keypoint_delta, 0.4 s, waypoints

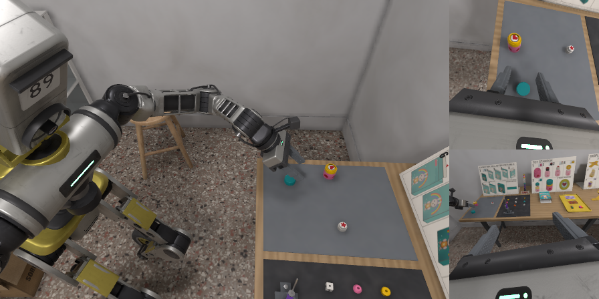R -324 405 19, 96 29 -1, 2 -13 -99, 110. L 173 636 487, 68 72 -16, -23 0 -97, 51. Base. Camera 691, -4 74 67, 100 6 0

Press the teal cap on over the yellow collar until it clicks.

R500500500 L479505497499501499499501499 B500500500
